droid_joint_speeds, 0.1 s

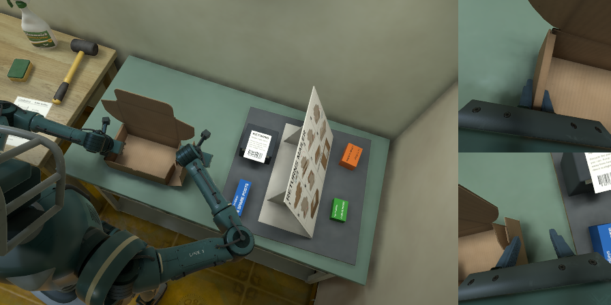R joints 65 43 -76 108 52 -77 52, 511 -149 126, 42 9 -90, 22 -98 1, 59. L joints 57 47 -90 118 33 -79 92, 420 185 23, 40 10 -91, 23 -97 0, 10. Torso joints 435. Base. Camera 82 -461 1262, 40 18 -90, 51 -86 5

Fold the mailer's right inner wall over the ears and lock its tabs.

[0.04, -0.33, -0.01, 0.05, -0.11, -0.26, 0.29, 0.34, 0.00, 0.00, 0.00, 0.00, 0.00, 0.00, 0.00, 0.92, 0.000, 0.000, 0.000, 0.00]
